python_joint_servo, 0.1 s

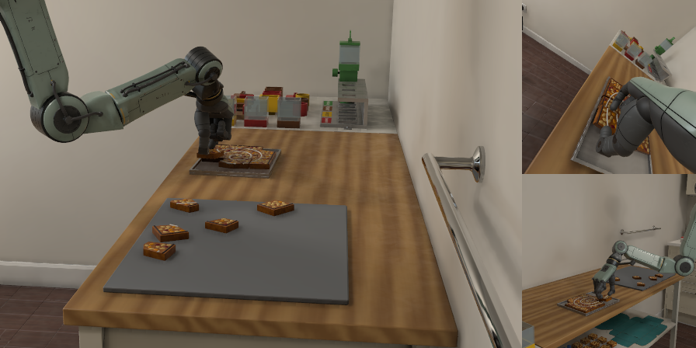R joints -23 9 102 26 -83 -43, 503 292 36, 0 0 -100, 35 94 0, 24, tips 22 26 129, 22 86 131, 8 54 76, -13 51 67. Torso joints 685. Base. Camera 331 -1643 513, 15 95 -26, 99 -15 1
arm.servo_j([-0.404, 0.152, 1.772, 0.453, -1.457, -0.756])
arm.gripper.move(0.024)
arm.move_thumb(0.022, 0.026, 0.129)
arm.move_index(0.022, 0.086, 0.131)
arm.move_middle(0.008, 0.054, 0.076)
arm.move_ring(-0.013, 0.051, 0.067)
torso.move(0.685)
base.move(0.000, 0.000, 0.000)

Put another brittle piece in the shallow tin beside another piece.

arm.servo_j([-0.404, 0.150, 1.772, 0.453, -1.454, -0.755])
arm.gripper.move(0.009)
arm.move_thumb(0.022, 0.032, 0.127)
arm.move_index(0.023, 0.079, 0.128)
